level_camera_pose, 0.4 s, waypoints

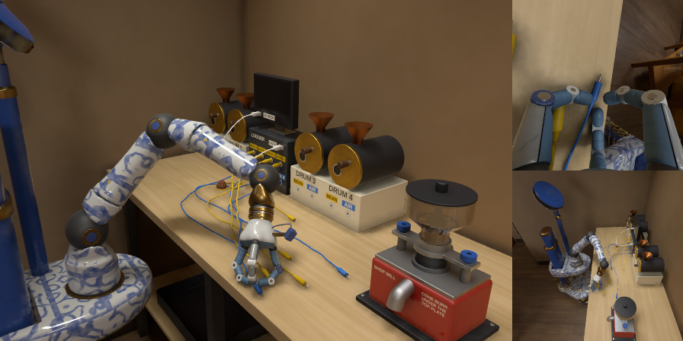R -10 589 864, -11 79 -61, -92 -31 -24, 19, tips 0 -17 132, 15 9 132, -16 9 132. Base. Camera 599, 0 34 94, 100 1 0
R498647466489579439408469476019t500500500i500500500m500500500 B500500500

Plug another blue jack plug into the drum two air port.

R497649466489579439408469476007t500506501i493496501m506496501
